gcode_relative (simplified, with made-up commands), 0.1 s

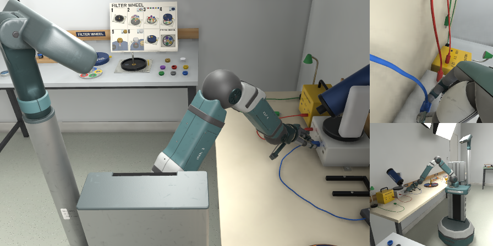R 456 -524 48, -4 -84 -54, 100 -4 -1, 10, tips 14 28 124, 16 61 125, 7 45 63. Base. Camera -543 -99 843, 82 4 -57, 2 -100 -3

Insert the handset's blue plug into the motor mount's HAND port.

G91 G1 X0.0 Y0.0 Z0.0 A0.0 B0.0 C0.0 S22.1
M100 (thumb) 0.1 -1.0 -0.1
M100 (middle) 0.0 1.0 1.0
